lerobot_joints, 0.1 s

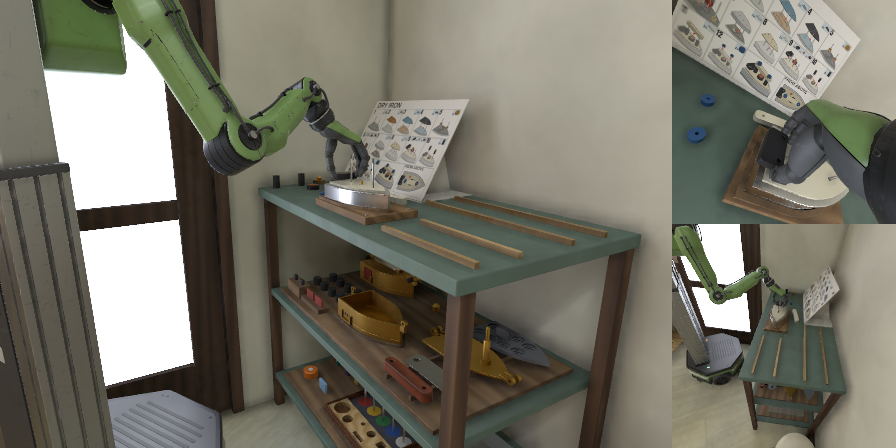R joints 9 25 108 -85 40, 512 -347 885, 3 -4 -100, 80 -60 5, 50, tips 15 15 124, 21 84 126, 4 75 124, -12 76 122. Torso joints 736. Base. Camera -476 -890 1050, 84 48 -26, 50 -87 -1
{"j1.pos": 8.8, "j2.pos": 25.1, "j3.pos": 107.8, "j4.pos": -85.5, "j5.pos": 39.9, "grip.pos": 52, "thumb_x.pos": 14.7, "thumb_y.pos": 15.1, "thumb_z.pos": 124.3, "index_x.pos": 21.3, "index_y.pos": 84.5, "index_z.pos": 125.5, "middle_x.pos": 3.9, "middle_y.pos": 75.5, "middle_z.pos": 124.2, "ring_x.pos": -12.0, "ring_y.pos": 75.8, "ring_z.pos": 121.8, "t1.pos": 736.4, "forward.pos": 0.0, "left.pos": 0.0, "turn_left.pos": 0.0}

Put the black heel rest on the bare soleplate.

{"j1.pos": 8.6, "j2.pos": 25.1, "j3.pos": 107.5, "j4.pos": -85.1, "j5.pos": 40.0, "grip.pos": 36, "thumb_x.pos": 16.3, "thumb_y.pos": 30.1, "thumb_z.pos": 122.4, "index_x.pos": 20.4, "index_y.pos": 70.0, "index_z.pos": 124.5, "middle_x.pos": 3.8, "middle_y.pos": 75.4, "middle_z.pos": 124.2, "ring_x.pos": -12.1, "ring_y.pos": 76.4, "ring_z.pos": 121.8, "t1.pos": 736.4, "forward.pos": 0.0, "left.pos": 0.0, "turn_left.pos": 0.0}
